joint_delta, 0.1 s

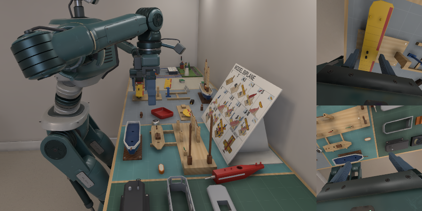R joints 23 97 -4 133 -72 100 -137, 284 -352 267, 0 0 -100, 0 -100 0, 110. L joints 67 103 -95 131 75 -66 119, 245 417 62, 0 1 -100, 100 -2 0, 58. Torso joints 383. Base. Camera 260 -1085 500, 6 94 -34, 100 -7 -2

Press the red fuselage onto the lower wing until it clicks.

R503501496500500499499500 L507510517509516481494500 B500500500
